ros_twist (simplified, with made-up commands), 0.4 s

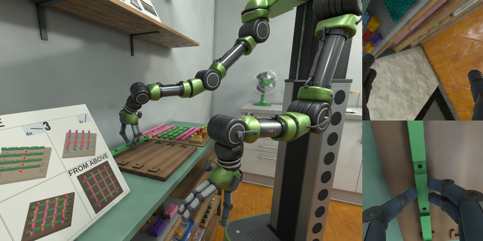R 748 -152 56, -2 2 -100, -77 64 3, 12, tips 0 -15 145, 12 14 146, -12 14 146. L 570 323 -13, 50 11 -86, -84 -18 -51, 126, tips 0 75 145, 12 -74 147, -12 -74 147. Base. Camera 749 722 336, -26 -94 -21, -96 27 0

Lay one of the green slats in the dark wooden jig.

right_twist: {linear: {x: 0.000, y: 0.000, z: -0.022}, angular: {x: 0.00, y: 0.00, z: 0.00}}
right_gripper: {position: 0.000}
right_thumb: {thumb_x: 0.000, thumb_y: 0.000, thumb_z: 0.000}
right_index: {index_x: 0.000, index_y: 0.000, index_z: 0.000}
right_middle: {middle_x: 0.000, middle_y: 0.000, middle_z: 0.000}
left_twist: {linear: {x: 0.000, y: 0.000, z: 0.000}, angular: {x: 0.00, y: 0.00, z: 0.00}}
left_gripper: {position: 0.126}
left_thumb: {thumb_x: 0.000, thumb_y: 0.000, thumb_z: 0.000}
left_index: {index_x: 0.000, index_y: 0.000, index_z: 0.000}
left_middle: {middle_x: 0.000, middle_y: 0.000, middle_z: 0.000}
cmd_vel: {linear: {x: 0.000, y: 0.000}, angular: {z: 0.000}}
